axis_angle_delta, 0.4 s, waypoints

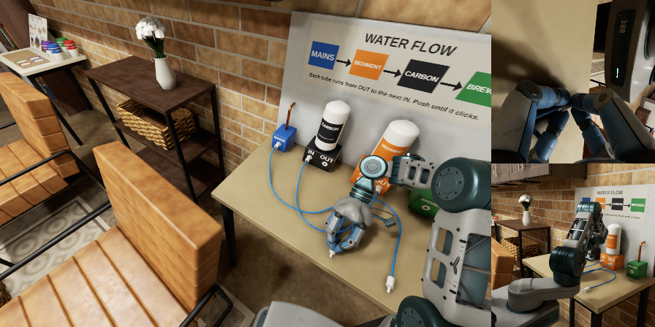R 370 74 25, -69 7 -72, -44 75 49, 9, tips 0 -19 156, 8 0 157, 0 9 157, -21 0 156. Base. Camera 11 200 655, 62 32 -72, 46 -89 0

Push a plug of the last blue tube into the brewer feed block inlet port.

position: 0.0 0.0 0.3; gripper: 0.0; thumb: 0.0 1.1 -0.5; index: -2.0 0.0 -1.3; middle: 0.0 -2.0 -1.3; ring: 1.8 0.0 -1.0
base: 0.0 0.0 0.0
